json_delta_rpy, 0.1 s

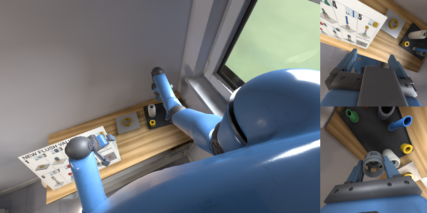R 623 -327 179, 0 -3 -100, -79 62 -1, 56. L 403 115 303, 33 -10 -94, 9 -99 14, 94. Base. Camera 93 -35 944, 48 -27 -83, -50 -87 0

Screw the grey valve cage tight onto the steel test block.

{"right": {"position": {"x": 5.4, "y": 19.5, "z": 11.3}, "rotation": {"roll": 0.0, "pitch": -0.1, "yaw": 3.1}, "grip": 0.55}}
